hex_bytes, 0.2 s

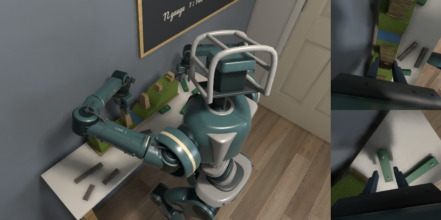R 154 984 1115, -1 100 0, 97 1 23, 42. L -172 908 795, 0 100 0, 74 1 -67, 33. Base. Camera 1034, 3 75 66, 100 -3 0

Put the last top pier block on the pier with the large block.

7FF8068F18008008009E38008007E78057F67FF902800800800
